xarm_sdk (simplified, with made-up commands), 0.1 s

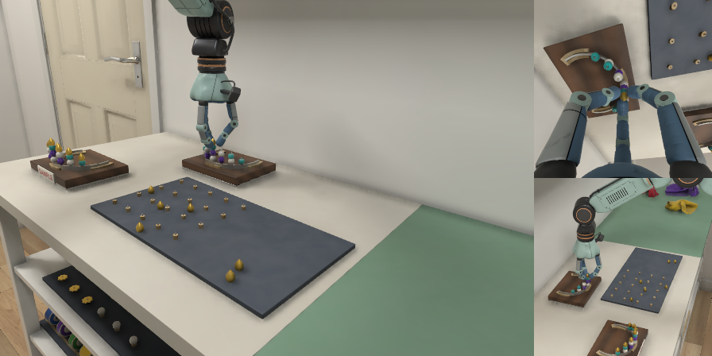R 609 202 84, 1 0 -100, -74 68 -1, 11, tips 0 -13 146, 13 8 146, -12 6 145. Base. Camera 57 -414 303, 72 60 -35, 65 -76 4
arm.set_servo_cartesian([609.2, 201.7, 84.4, -179.6, 0.3, -132.6])
arm.set_gripper_position(68)
arm.move_thumb(0.0, -12.9, 145.8)
arm.move_index(12.9, 7.6, 145.8)
arm.move_middle(-11.8, 6.2, 145.3)
base.move(0.0, 0.0, 0.0)

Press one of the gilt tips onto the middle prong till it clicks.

arm.set_servo_cartesian([609.2, 201.8, 84.9, -179.6, 0.4, -132.6])
arm.set_gripper_position(93)
arm.move_thumb(0.0, -15.9, 145.8)
arm.move_index(14.4, 8.8, 145.9)
arm.move_middle(-12.9, 7.6, 145.4)
base.move(-0.1, 0.2, 0.0)
